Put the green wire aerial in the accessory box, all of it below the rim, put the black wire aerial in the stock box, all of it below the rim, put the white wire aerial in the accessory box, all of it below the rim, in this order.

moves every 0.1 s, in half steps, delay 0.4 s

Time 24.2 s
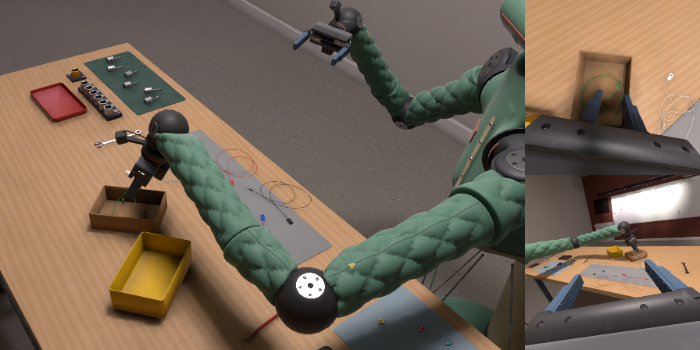C538 R542692629449507415414490551110e640786710 L430736531452588508523504597035e531711427

hold
hold
hold
hold
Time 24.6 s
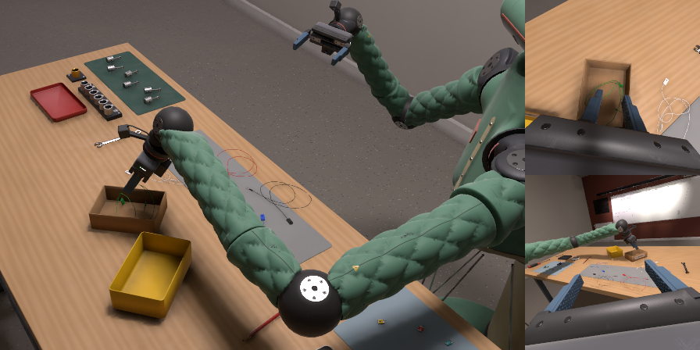C538 R541692629449507415414490551110e640786710 L429733530448585509523505597035e531711425

hold
hold
hold
hold
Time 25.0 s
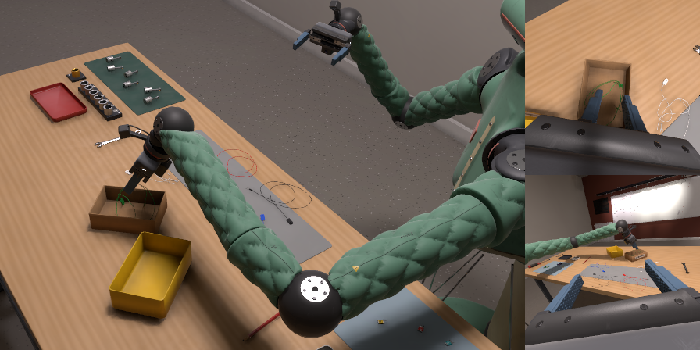C538 R542692629449507415414490551110e640786710 L429733530447585509523505597035e532711425

L504510505499500493489
L505528509498500486476
L506544513496500480500
L506552513497500481485
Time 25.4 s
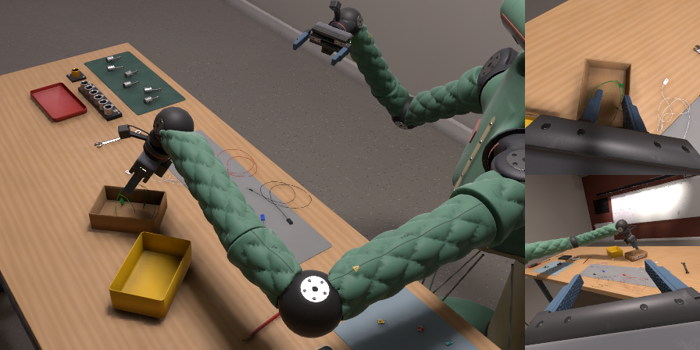C538 R542692629449507415414490551110e640786710 L429733530447585509523505597035e532711425

L505554509498500488500
L504550502
L504540502
L503532500
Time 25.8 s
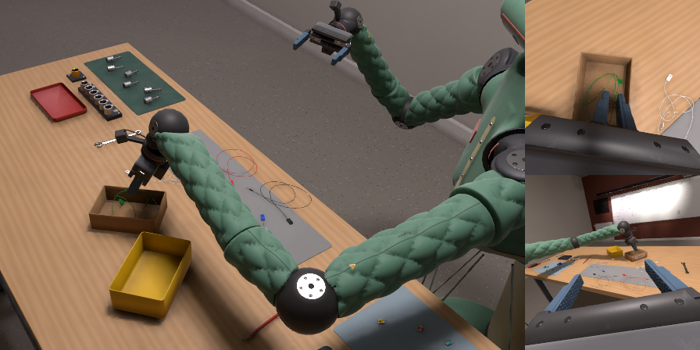C538 R542692629449507415414490551110e640786710 L430738532455589508524504597011e530712428

L503518500
hold
hold
L503496500500500500491
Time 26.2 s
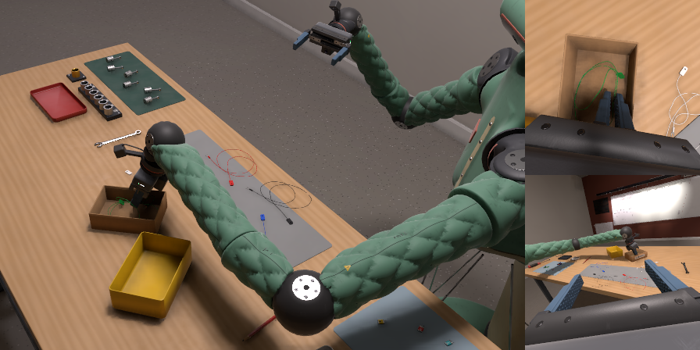C538 R542692629449507415414490551110e640786710 L430749533460591507524503597009e530716430

hold
hold
hold
hold
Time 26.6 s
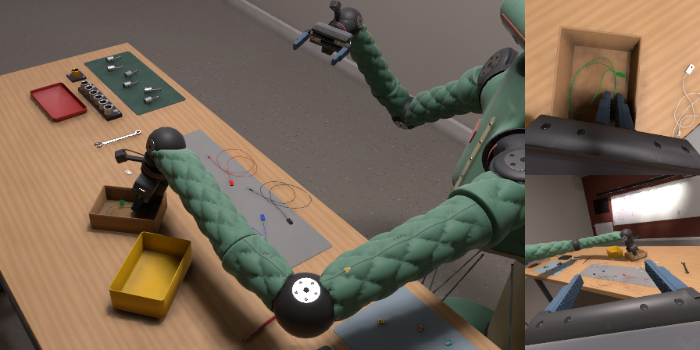C538 R542692629449507415414490551110e641786710 L430752533460591507524503597009e530717430

hold
hold
hold
hold
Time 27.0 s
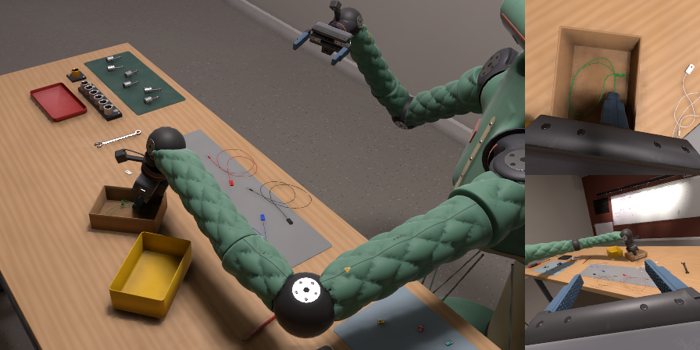C538 R542692629449507415414490551110e640786710 L430752533460591507524503597000e530717430

L500496500500500500516
hold
hold
L503496500
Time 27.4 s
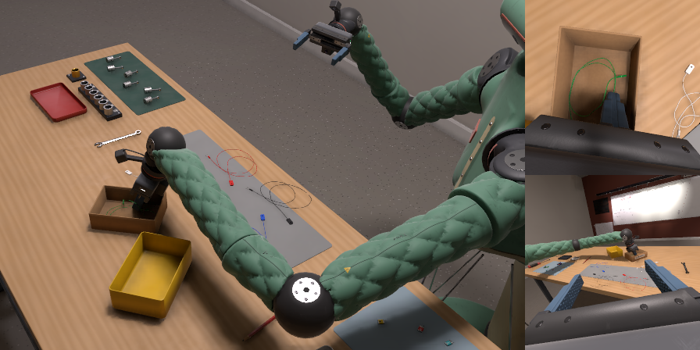C538 R542692629449507415414490551110e640786710 L430752533460591507524503597000e530717430

hold
L502494499
L502494499
L503486500
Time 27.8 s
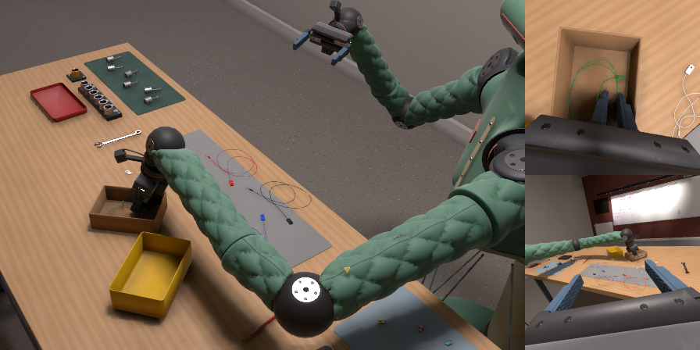C538 R542692629449507415414490551110e640786710 L430752533460591507524503597016e530717430

L503476500500500500504
L502458499e492482509
L500444494500500500511
L498434491501500507500
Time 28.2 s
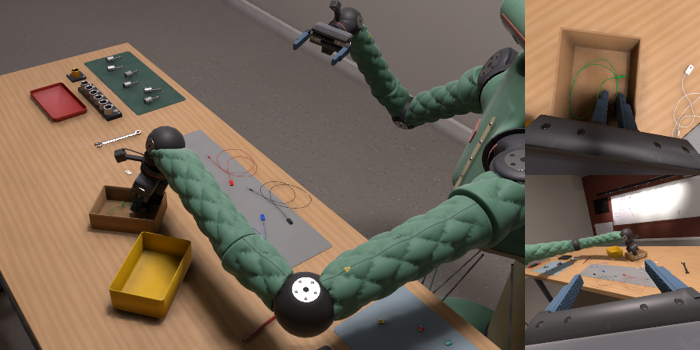C538 R542692629449507415414490551110e640786710 L430752533460591507524503597016e530717430

L498434488503500519505
L497444487502500521500
L497458487503498516500
L499476496502500509500
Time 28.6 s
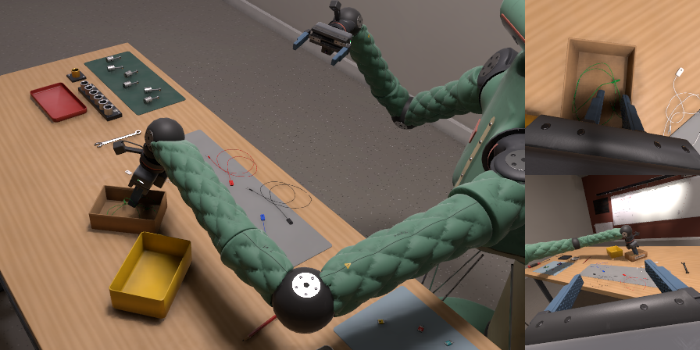C538 R542692629449507415414490551110e640786710 L430745533460591507524503597030e529713430

hold
hold
hold
hold
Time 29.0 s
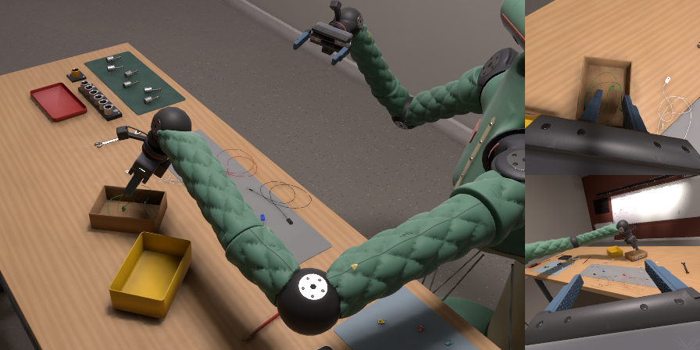C538 R542692629449507415414490551110e640786710 L429734530449586508523505597035e531711426

hold
hold
L503496497
hold
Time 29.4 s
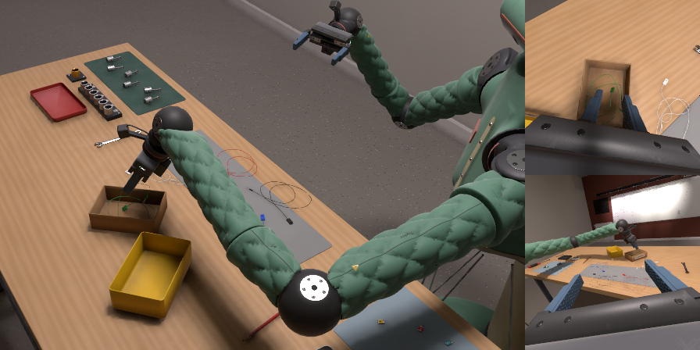C538 R541692629449507415414490551110e640786710 L429733530448585509523505597035e531710426

L502496499
hold
hold
hold
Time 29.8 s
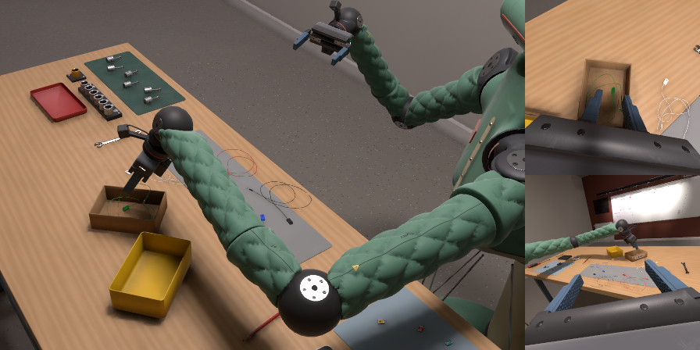C538 R542692629449507415414490551110e640786710 L429733530448585508523505597035e531710425

hold
hold
hold
hold
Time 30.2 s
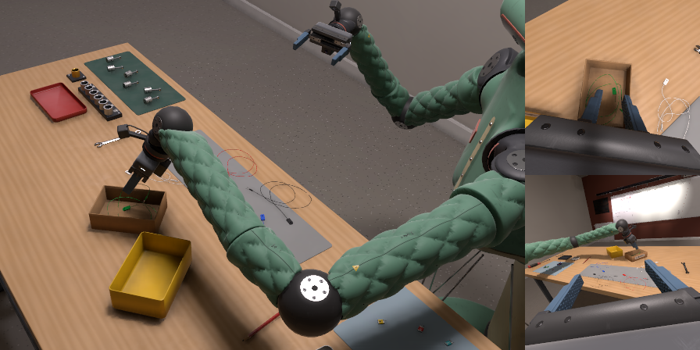C538 R542692629449507415414490551110e640786710 L429733530448585508523505597035e531710425

hold
hold
hold
hold
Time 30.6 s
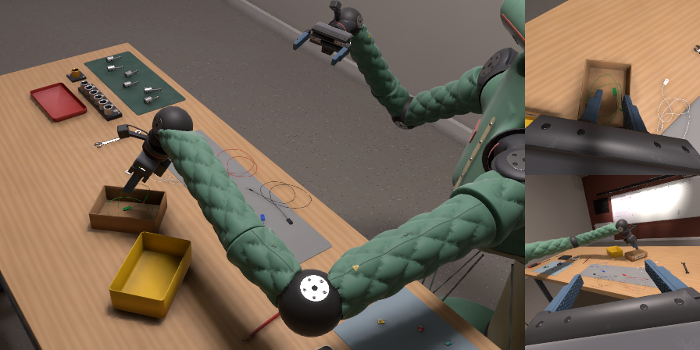C538 R542692629449507415414490551110e640786710 L429733530448585508523505597035e531710425

hold
hold
hold
L496504485499498498496
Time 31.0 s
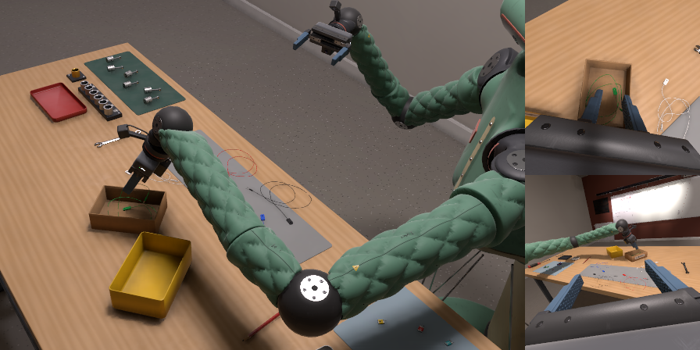C538 R542692629449507415414490551110e640786710 L429733530448585508523505597035e531710425

L490514469496498495489
L485522455495500494500
L484526453495500491495
L493532470498496486500
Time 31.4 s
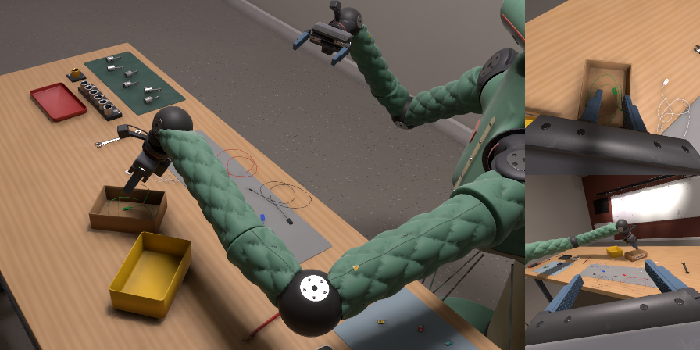C538 R542692629449507415414490551110e640786710 L429733530448585508523505597035e531710425

L500536494502494480500
L511536517505494478500
L515536527506494476500
L519534531506494476500
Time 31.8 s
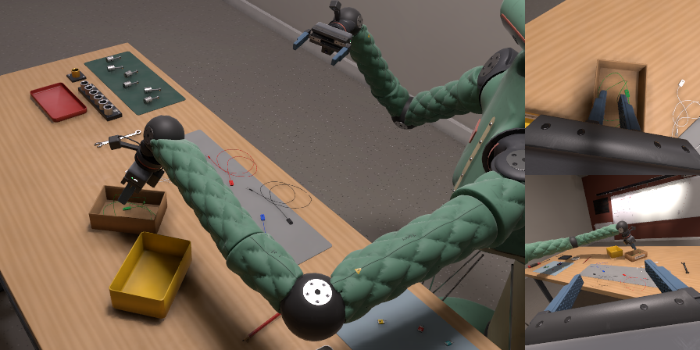C538 R542692629449507415414490551110e640786710 L426737522452587505523506597022e533711423

L519534531506494476500
L516530526506494479500
L514524522504494483500
L509512514502496490500
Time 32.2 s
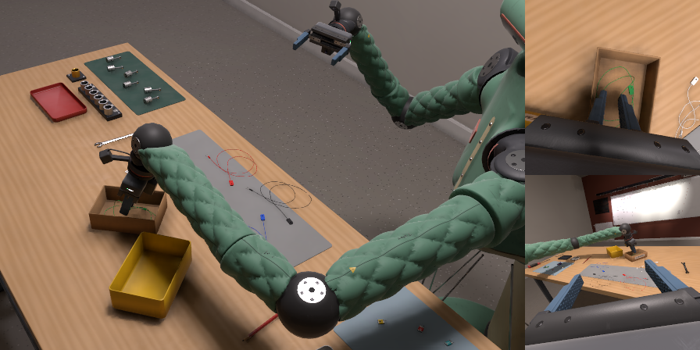C538 R541692629449507415414490551110e640786710 L427745524466594506519500598022e531714428

hold
L503496500
hold
hold
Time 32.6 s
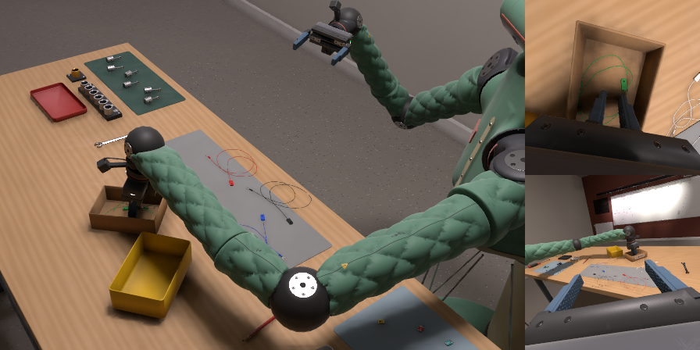C538 R541692629449507415414490551110e640786710 L430752529480597509515494599022e528717433

hold
hold
hold
hold
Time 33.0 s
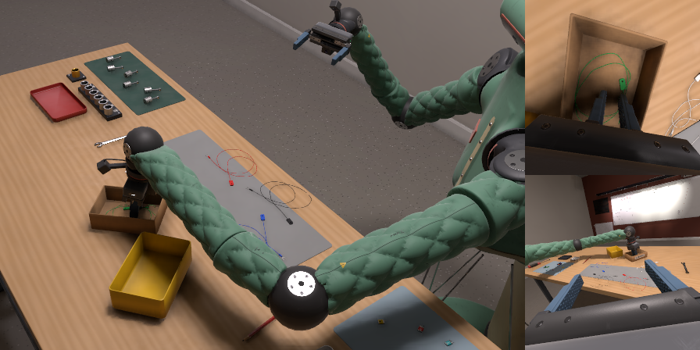C538 R542692629449507415414490551110e640786710 L430753530481598509514493599022e527717434

hold
hold
hold
L502484499500500500505
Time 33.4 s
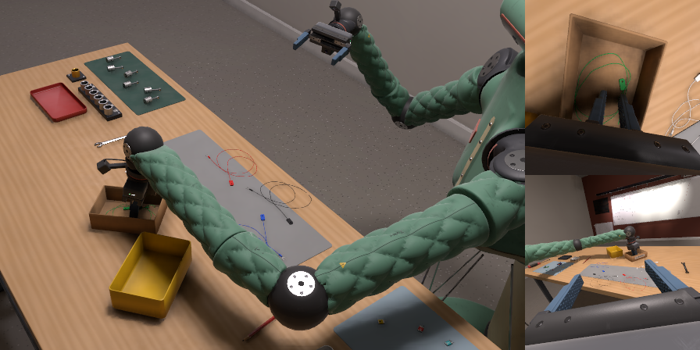C538 R542692629449507415414490551110e640786710 L430753530481598509514493599022e527717434

L502470499501500502511
L503456500500502506500
L504452499498504513510
L506450498497506521500e502480490
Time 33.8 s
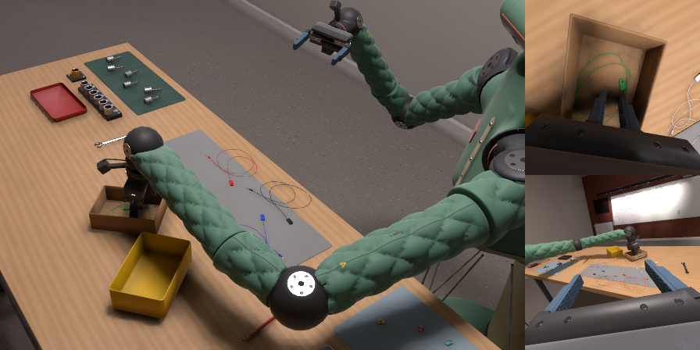C538 R542692629449507415414490551110e640786710 L430753530481598509514493599022e527717434

L505454496496508529503
L505454496496508532500
L505458496495508531500
L503464497495508525500
